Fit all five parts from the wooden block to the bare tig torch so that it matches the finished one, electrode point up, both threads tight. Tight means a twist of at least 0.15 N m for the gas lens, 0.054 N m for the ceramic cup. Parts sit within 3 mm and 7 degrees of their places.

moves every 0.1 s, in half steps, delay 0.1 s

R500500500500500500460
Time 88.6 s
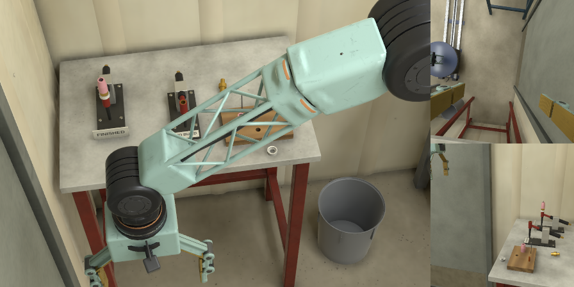C552 R459814409500600500401500486176e560669422

R507504514496492498460
R518510535490480498460
R525516554486470498500
R528516557483468495460
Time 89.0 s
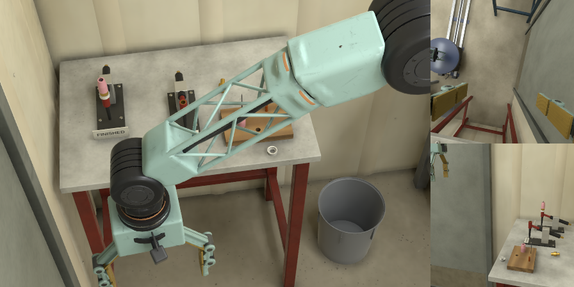C552 R462815414501600496403500476159e561668425

R528518557482466492460
R528520559482466491460
R529520560484466491460
R529520560485466489460
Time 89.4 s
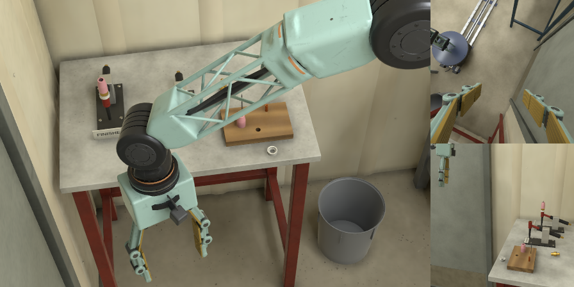C552 R468819426508599485413500452101e560669437

R529520560487466488460
R529522560487466488461
R530522558488466487500
R529522560489466485500
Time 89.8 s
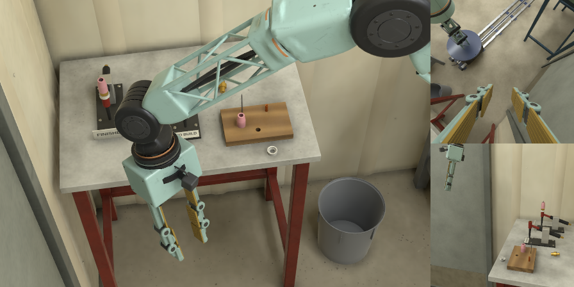C552 R475823439519596478428499431044e555674447

R526524558491466485500
R530522558492466484500
R530522558493464484500
R528526559494464482500
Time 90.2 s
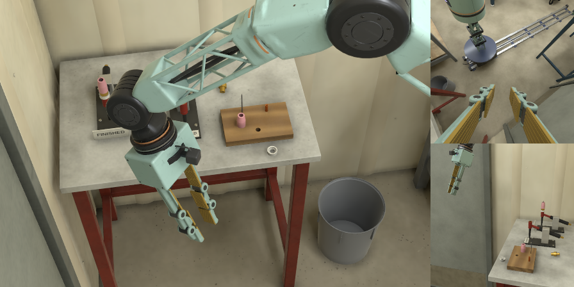C552 R481828452534591478448499415041e549682456

R530524558494466482500
R530524558497466481500
R530524558499464482500
R528526557499464482500
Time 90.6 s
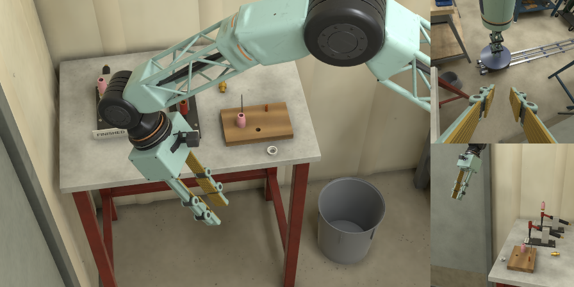C552 R487833465549586484471499404041e542692461

R528526559501464481500
R528526559501464481500
R527526556503464482500
R528526557505462483500
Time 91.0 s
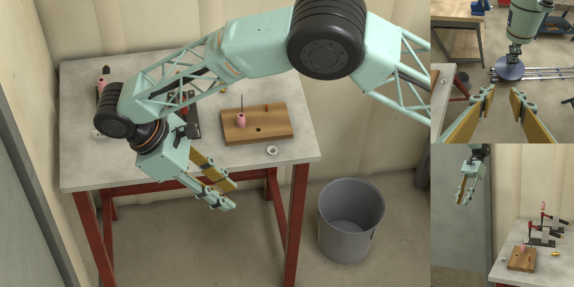C552 R493838477562578496497498400041e536702463

R528526557508462482500
R527526556508462482500
R527528556507462483500
R527528556509462484500
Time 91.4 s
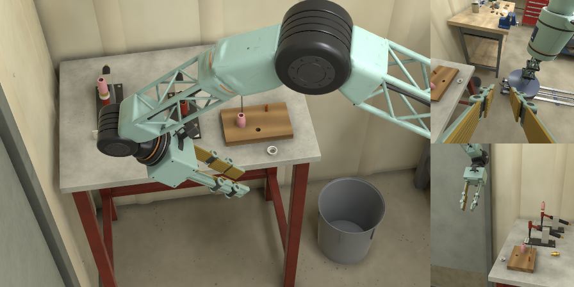C552 R499844490570570515522498403041e532710462

R527526556511462485500
R525528556512462486500
R527530556512462486500
R525530556512460486500
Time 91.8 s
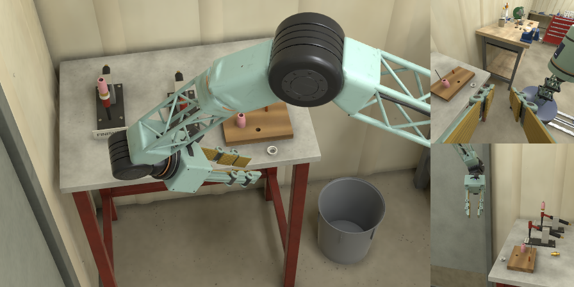C552 R505850502571561536546499411041e529715460

R523532555514460486500
R524530553513462488500
R524532553515462489500
R524534553515460491500
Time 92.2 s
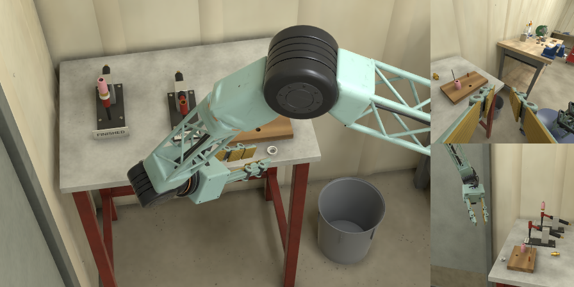C552 R511856514564550558568499426041e527719457

R522536550515460491500
R522536550516462492500
R521538550516462493500
R521540550516462493500
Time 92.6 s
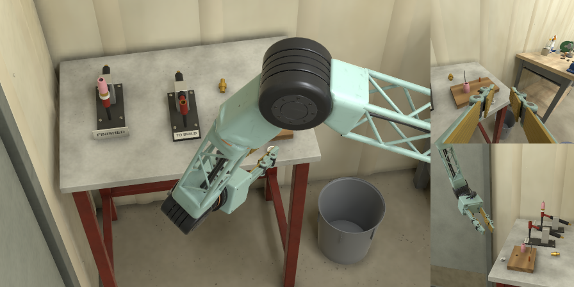C552 R516864526550538578585499447041e525724455

R522540546515462495500
R518546544517462496500
R517548542517462496500
R516554539517462496500
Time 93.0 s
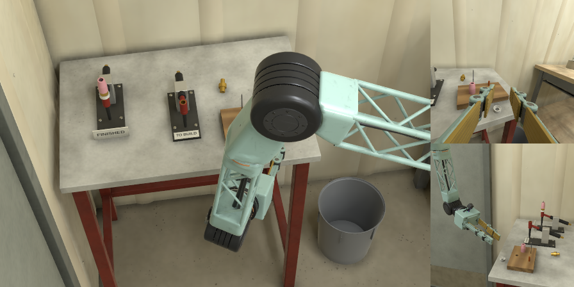C552 R521873537529526592596500471041e522733456

R515558532516462498500
R512560524517462501500
R507554516514468502500
R504544506511476500500
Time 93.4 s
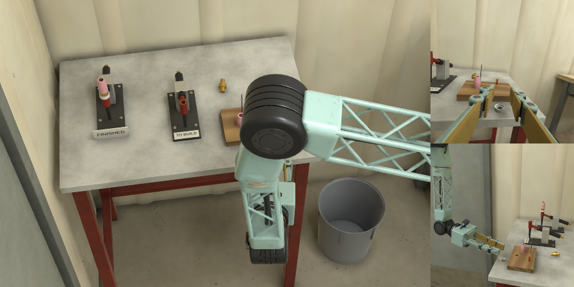C552 R524885544504514599600500496041e517752460

R500528500506484500500
hold
hold
R500500500
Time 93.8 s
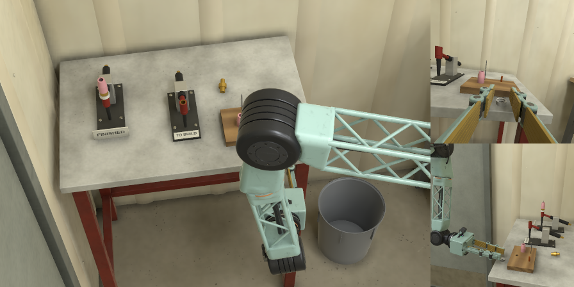C552 R524889544495510599600500505041e516763462

hold
R500504504
R501510513
R502516516
R502516512
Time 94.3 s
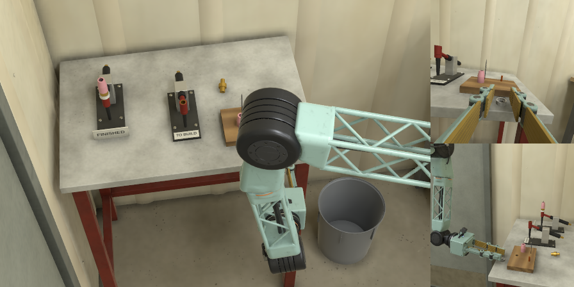C552 R524890545495510599600500505041e516764463

R500514504
R500510500
R500506500
hold
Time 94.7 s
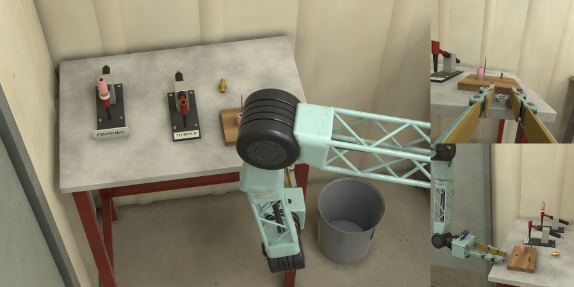C552 R524893547495510599600500505041e516767465

R500500500500500500481
hold
hold
hold
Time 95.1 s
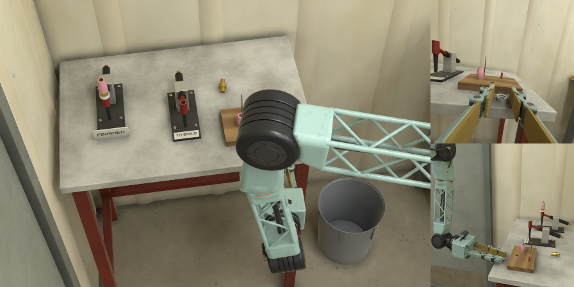C552 R524893547495510599600500505037e516768465

hold
hold
hold
R500494500
R500484500
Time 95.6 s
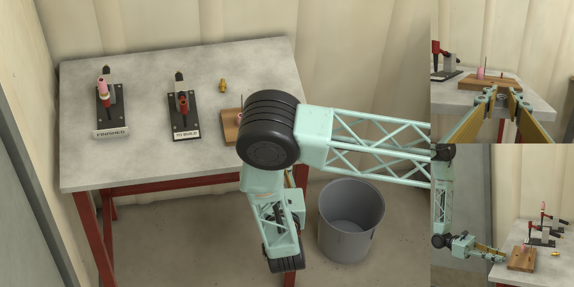C552 R524893547495510599600500505027e516767465

R500470500506500500500
R500460500511500500500
R500460500515500500500
R500464500514500502500
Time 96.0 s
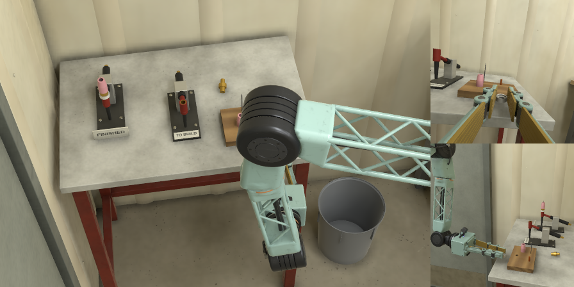C552 R524887547494506600600500506027e516764465

R500480500513500501500
R500494500
R500500500
R500500500500500500500
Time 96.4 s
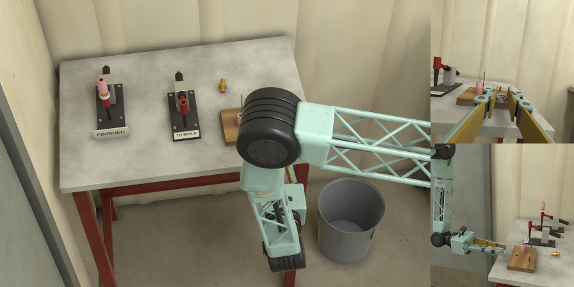C552 R524883547495500600600500505027e516765464

hold
hold
R502500501499500534500
R502500501496500568500
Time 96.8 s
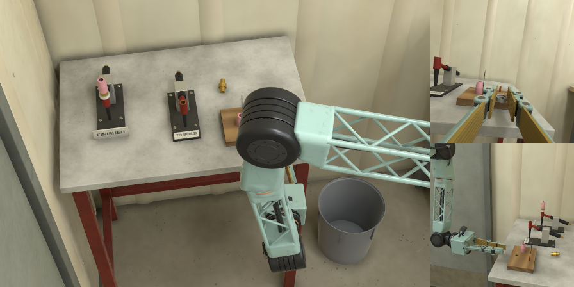C552 R524883547494500600600503506027e516765464

R500500500495500580500
R500500500495500580500
R500500500497502581500
R500500500497502581500
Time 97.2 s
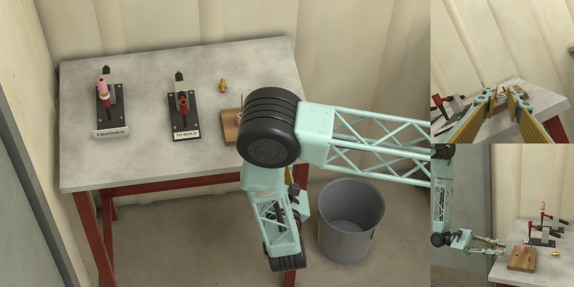C552 R524883547494500600580559505027e516765464

R500502500495500580500
R500500500495500580500
R500500500497500581500
R500500500497500581500
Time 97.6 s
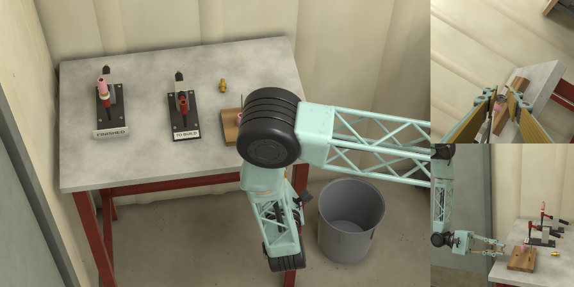C552 R524883547495500600532595502027e516765464

R500500500497500581500
R500500500495500580500
R500500500494500582500
R494496500497500570500
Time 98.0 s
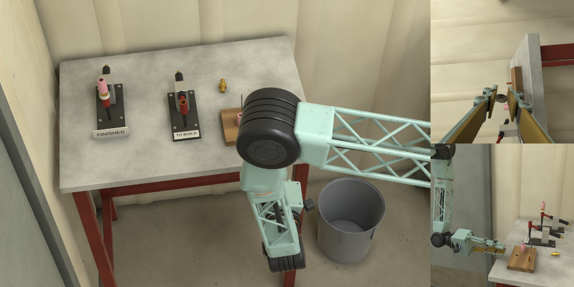C552 R524883547495500600471596499027e516766464

R484488498500498552500
R467478495501498539500
R451470493501498535500
R434466492501498535500
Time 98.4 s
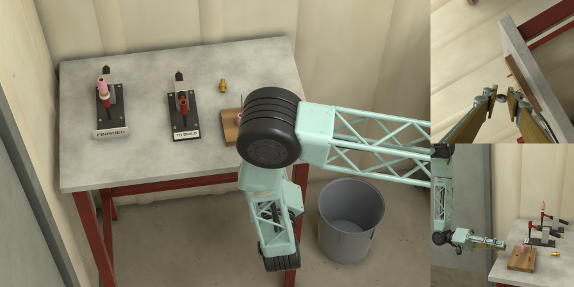C552 R519880546494498600437577498027e516764463

R421466493501496535500
R414468495501496535500
R408470497502496533500
R406472498502494533500
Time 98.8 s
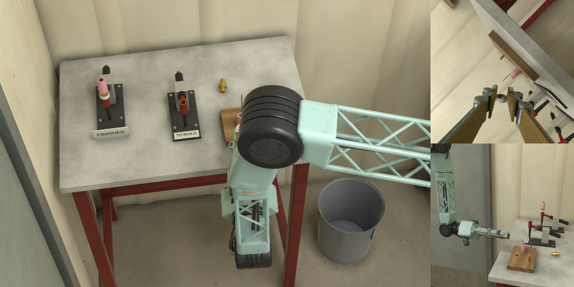C552 R502873545495496600419558499027e516759459

R404474502501492535500
R404476506503492536500
R409480510503492534500
R414486514502492533500
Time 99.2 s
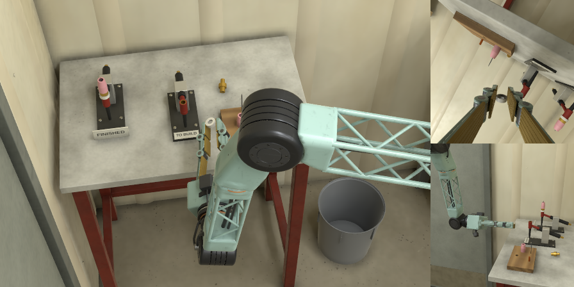C552 R482867545496493600406534499027e516758457

R424488521502490533500
R440492531502490533500
R457498541503492534500
R474502548502492527500
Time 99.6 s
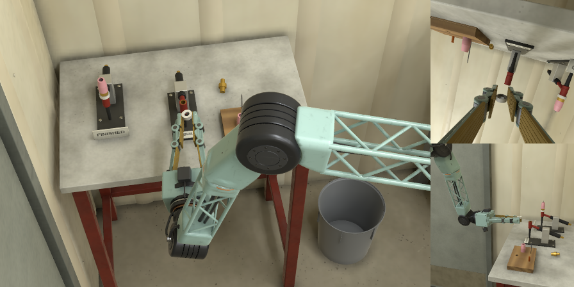C552 R467865551497491600400509498027e515763459

R488506551
R496510550
R501512544
R500510532500498500500
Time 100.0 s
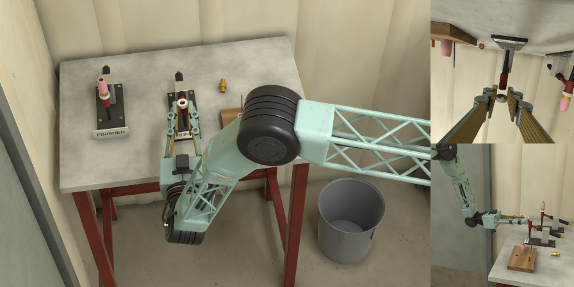C552 R464866561495490599400501495027e516767467

R500506522
R499502513
R500500504
hold
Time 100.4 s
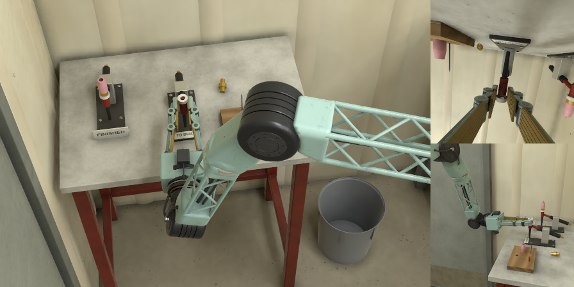C552 R464867565495490599400500495027e517769471

hold
R500506500
R500510500
R500512500
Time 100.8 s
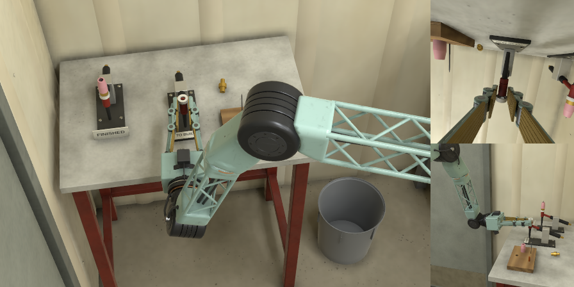C552 R464868565495490599400500495027e517769471

R501510498
R501508498
R500508500
hold
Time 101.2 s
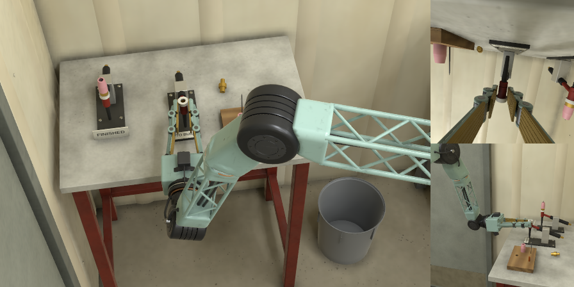C552 R464870565494490599400500494027e517771471

hold
R500502500500500500512
R500500500
hold
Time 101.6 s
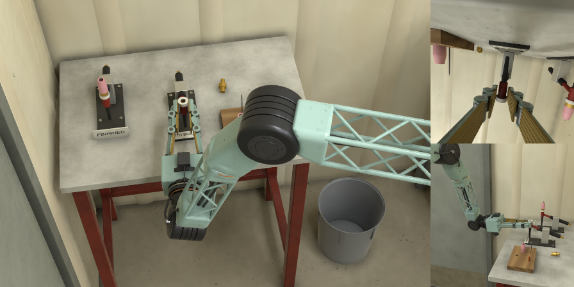C552 R464870565495490599400500495033e517771471

hold
hold
hold
hold
R501498487
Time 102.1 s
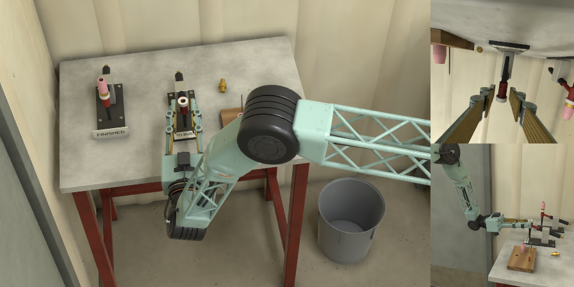C552 R464870565495490599400500495039e517771471

R501492470
R503482451
R502476447500502496500
R500482463501506466500
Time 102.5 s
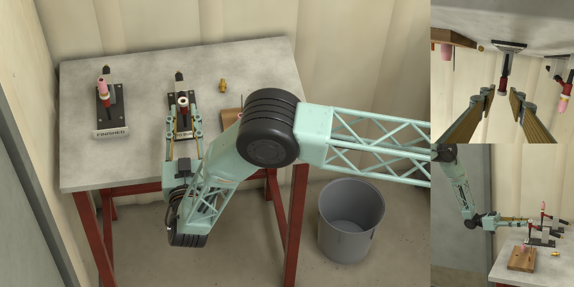C552 R464868558494490599400501494039e516769467

R501492487503510436500
R501500503504510422500
R499500502506508418500
R500500500506508418500
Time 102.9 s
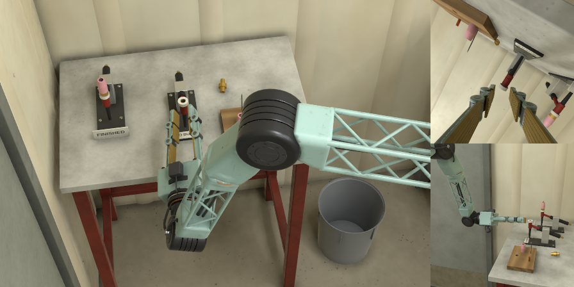C552 R464866555495490599411546500039e516766463

R500500500505508420500
R500500500505508420500
R500500500506508418500
R500500500506508418500
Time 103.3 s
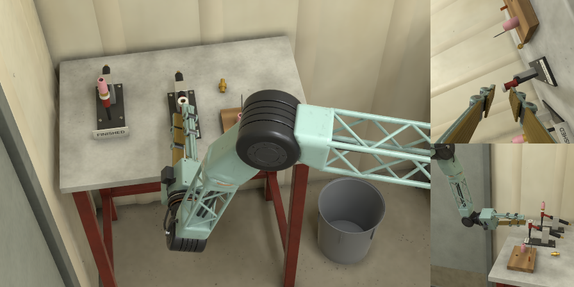C552 R464866555494490599454589506039e516766463

R500500500505510420500
R500500500503510419500
R500500500503508419500
R500500500503508419500
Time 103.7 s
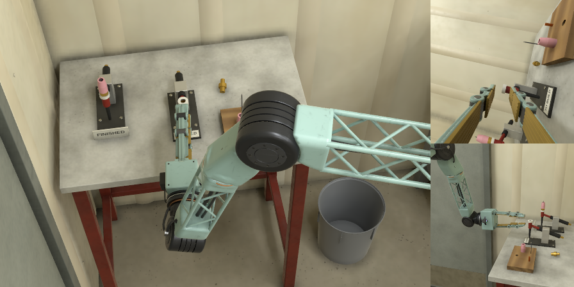C552 R464866555495490599515598511039e516766463

R500502500505508420500
R500500500505508420500
R502498501504506422482
R508486506496502442500
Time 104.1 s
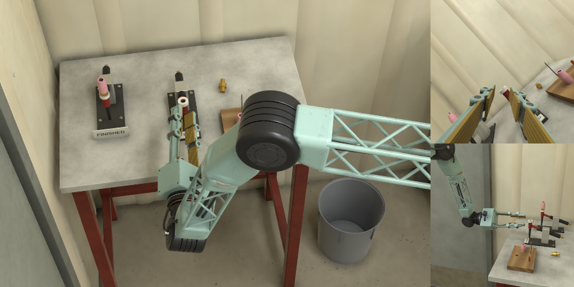C552 R464866555495490599569572511039e516766463

R521470511485496468500
R539460520477494482500
R555466529473494482500
R564476535469494481500
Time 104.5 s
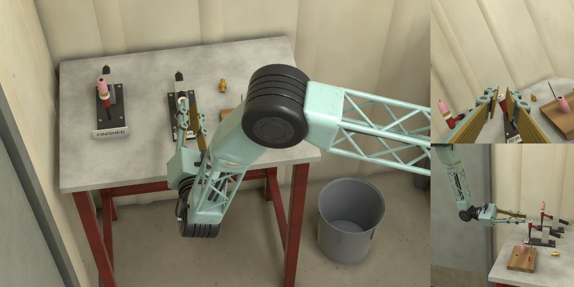C552 R470860558489502599585552508021e518751466

R568480535467494480500
R568486535467496480500
R568490535467496480500
R570494535467496480500
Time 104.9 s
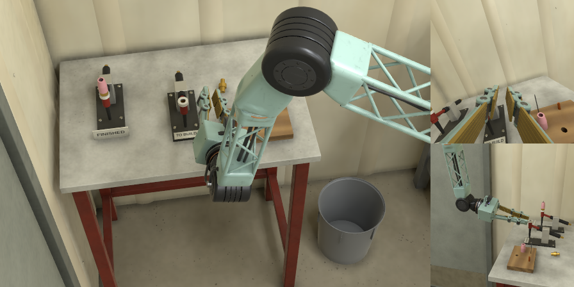C552 R485856565485524596591540504021e528725474

R572498536467496480500
R570504535467494480500
R570508535467494480500
R570512535467494480500
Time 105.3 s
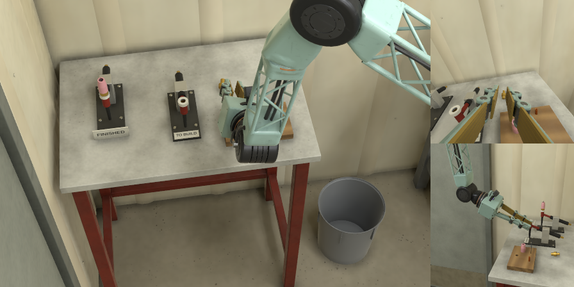C552 R500856572485546587596527503021e541706486

R566520534467494480500
R562528532467494480500
R559536531467492480500
R550550525467492480500
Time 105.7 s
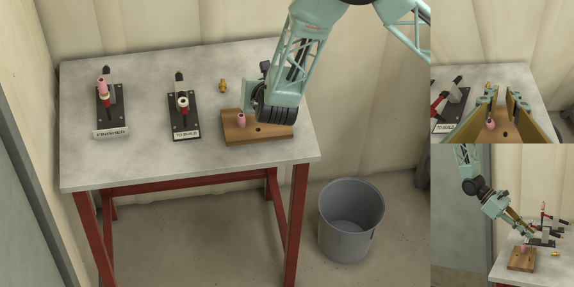C552 R514861579489565575599513504021e553694498

R540558519466494482500
R521542511477496488500
hold
R501500498
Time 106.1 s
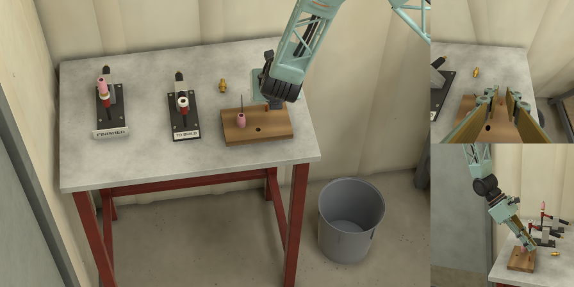C552 R521871583494579562600503507021e560694509

hold
R502502501498500499500
R502510501495498496500
R502522501492496494500
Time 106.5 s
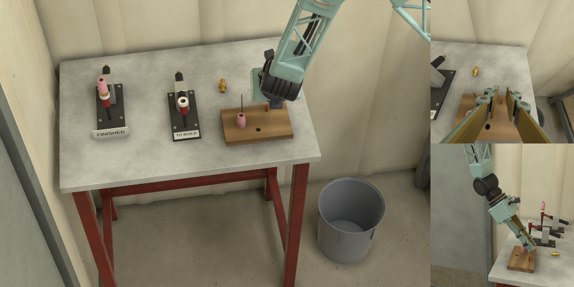C552 R521871583494579560600502507021e560693510

R501522503493498497500
R502510501496500498500
hold
hold
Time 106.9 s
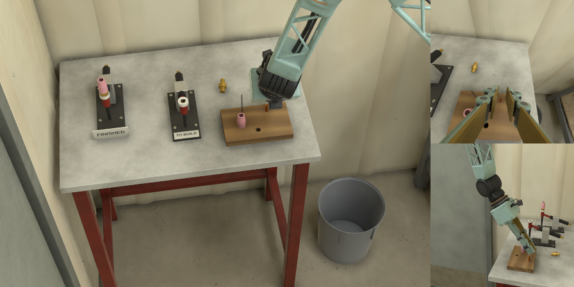C552 R521874583495582557600500508021e560695512

R500512500
R500524500
R499532502
R499528502
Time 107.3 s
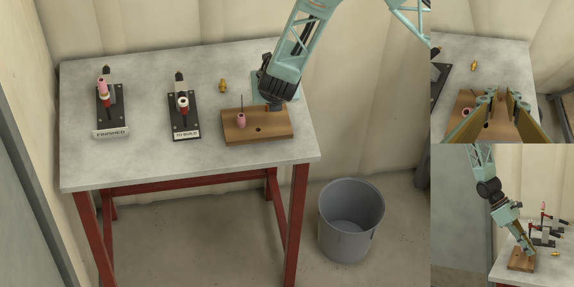C552 R521878583495582557600500508021e559697512

R502518501
R501510498
R500504500
R500502500
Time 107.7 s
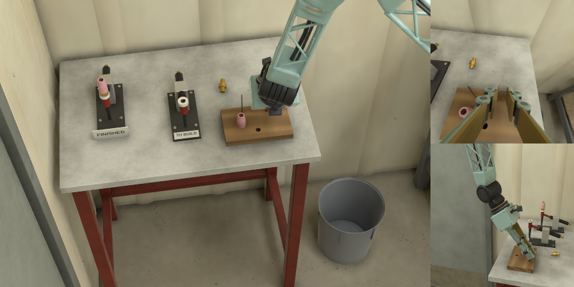C552 R521881583495582557600500508021e557701514

hold
R500498500500500500479
hold
R500500500
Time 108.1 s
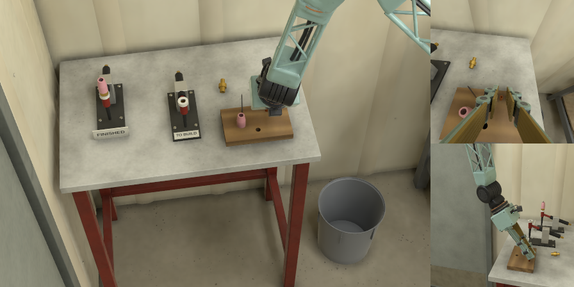C552 R521882583495582557600500508017e557701514

hold
hold
hold
hold
R500492500
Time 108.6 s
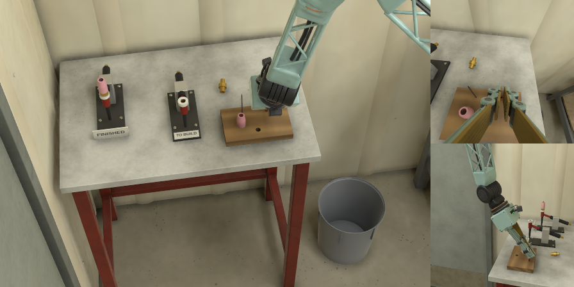C552 R521882583495582557600500508006e557701514

R500484500
R500476500
R500476500
R500478500
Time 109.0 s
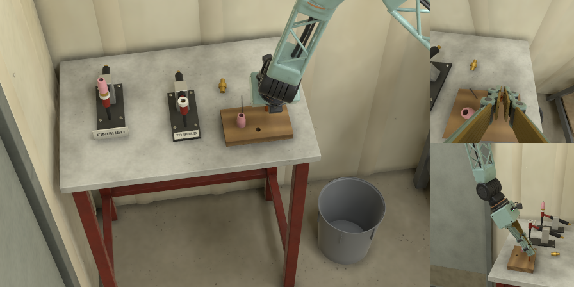C552 R521878583495582557600500509006e559698513

R500482500
R500490500
hold
hold
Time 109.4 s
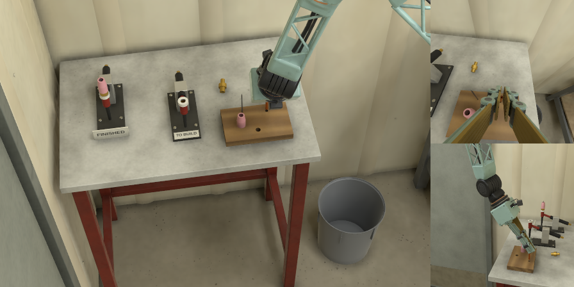C552 R521875583495582557600500508006e560695512

R498484499500498500500
R494462498500496500500
R484436496498494499500
R468422493498494499500
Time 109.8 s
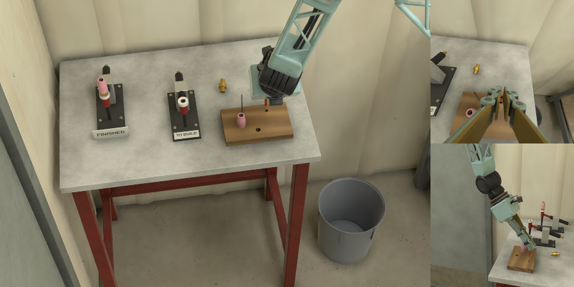C552 R520869583494582557599500511006e562692511

R450422486498492499500
R433428483500492500500
R419442482500490500500
R413454479500490500500
